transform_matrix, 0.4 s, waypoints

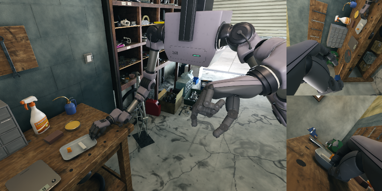R 497 -383 18, 70 -6 -71, 71 1 70, 0, tips 16 40 124, 21 56 126, 5 55 126, -11 54 122, -29 50 110. L 531 278 475, 63 -5 -77, -9 99 -14, 22, tips 15 -21 124, 23 -73 125, 5 -43 74, -11 -40 66, -27 -38 59. Base. Camera 837 353 709, -66 -58 -47, -65 76 -3
right matrix: 0.040 0.711 0.703 0.497 0.998 0.007 -0.063 -0.383 -0.050 0.704 -0.709 0.018; gripper: 0.000; thumb: 0.016 0.040 0.124; index: 0.021 0.056 0.126; middle: 0.005 0.055 0.126; ring: -0.011 0.054 0.122; little: -0.029 0.050 0.110
left matrix: -0.768 -0.088 0.634 0.531 -0.157 0.986 -0.053 0.278 -0.621 -0.140 -0.771 0.475; gripper: 0.022; thumb: 0.015 -0.021 0.124; index: 0.023 -0.073 0.125; middle: 0.005 -0.043 0.074; ring: -0.011 -0.040 0.066; little: -0.027 -0.038 0.059
base: 0.000 0.000 0.000

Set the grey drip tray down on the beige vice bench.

right matrix: 0.040 0.711 0.702 0.497 0.998 0.007 -0.064 -0.383 -0.050 0.704 -0.709 0.017; gripper: 0.016; thumb: 0.015 0.029 0.124; index: 0.022 0.066 0.124; middle: 0.005 0.064 0.125; ring: -0.013 0.063 0.121; little: -0.031 0.061 0.110
left matrix: -0.769 -0.087 0.634 0.532 -0.164 0.984 -0.064 0.279 -0.618 -0.153 -0.771 0.474; index: 0.022 -0.072 0.125; middle: 0.005 -0.044 0.074
